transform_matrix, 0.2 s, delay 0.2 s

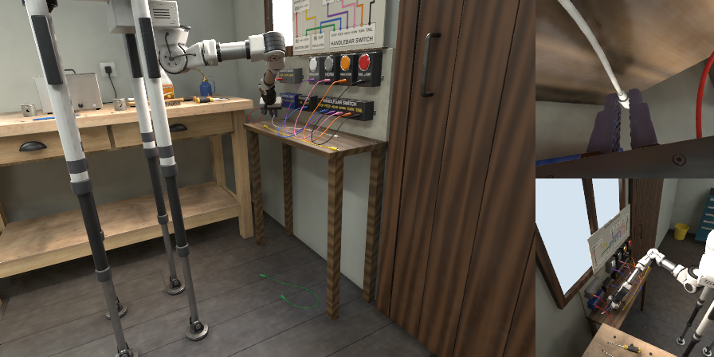R 801 246 802, 47 51 -72, -74 68 0, 11. Base. Camera -112 -1271 1061, 46 82 -33, 86 -50 -5
matrix: -0.487 -0.735 0.471 0.801 -0.527 0.678 0.513 0.246 -0.696 0.002 -0.718 0.802; gripper: 0.011
base: 0.000 0.000 0.000

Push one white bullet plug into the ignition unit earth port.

matrix: -0.511 -0.740 0.437 0.785 -0.554 0.672 0.491 0.229 -0.658 0.009 -0.753 0.893; gripper: 0.000
